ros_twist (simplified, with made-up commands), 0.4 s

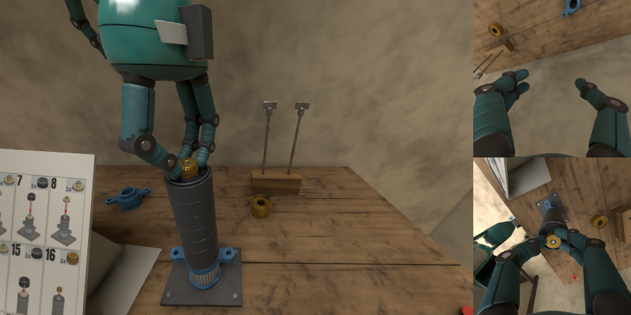R 361 63 261, -1 1 -100, 91 -42 -1, 12, tips 0 -16 145, 12 11 145, -12 16 146. L 577 233 393, 35 -16 -92, 38 92 -2, 73, tips 0 46 145, 12 -44 146, -12 -45 147. Base. Head 0 29. Camera 198 0 355, 88 0 -48, 0 -100 0

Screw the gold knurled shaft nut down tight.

right_twist: {linear: {x: 0.000, y: -0.001, z: 0.000}, angular: {x: 0.00, y: 0.01, z: -1.91}}
right_gripper: {position: 0.000}
right_thumb: {thumb_x: 0.000, thumb_y: 0.000, thumb_z: 0.000}
right_index: {index_x: 0.000, index_y: 0.000, index_z: 0.000}
right_middle: {middle_x: 0.000, middle_y: 0.000, middle_z: 0.000}
left_twist: {linear: {x: 0.000, y: 0.000, z: 0.000}, angular: {x: 0.00, y: 0.00, z: 0.00}}
left_gripper: {position: 0.073}
left_thumb: {thumb_x: 0.000, thumb_y: 0.000, thumb_z: 0.000}
left_index: {index_x: 0.000, index_y: 0.000, index_z: 0.000}
left_middle: {middle_x: 0.000, middle_y: 0.000, middle_z: 0.000}
cmd_vel: {linear: {x: 0.000, y: 0.000}, angular: {z: 0.000}}
head: {pan: 0.00, tilt: 0.00}
